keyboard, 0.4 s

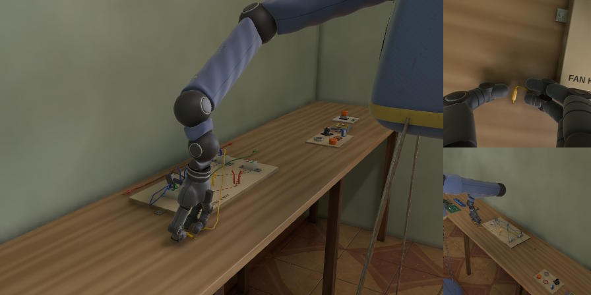R -96 597 1104, -19 97 13, 47 -3 88, 28, tips 0 -26 158, 15 24 160, -15 24 160. Base. Camera 604, 0 31 95, 100 0 0

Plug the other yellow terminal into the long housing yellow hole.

> x2 thumb 0 3 0 index 0 -3 0 middle 0 -3 0
